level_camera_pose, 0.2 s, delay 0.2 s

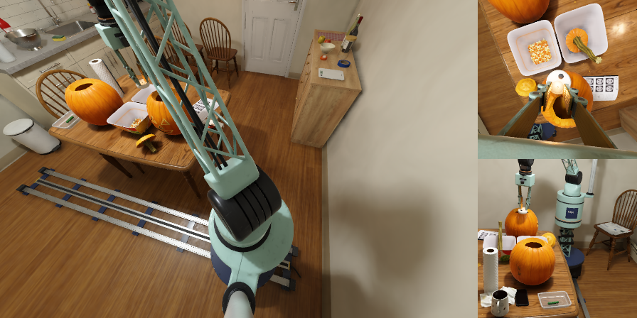R -537 463 859, 0 100 0, 66 0 75, 33. Base. Camera 808, 0 82 57, 100 0 0
R366616465500600500566500575033 B500500500

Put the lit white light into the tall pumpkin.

R366616465500600500566500575028 B432500500
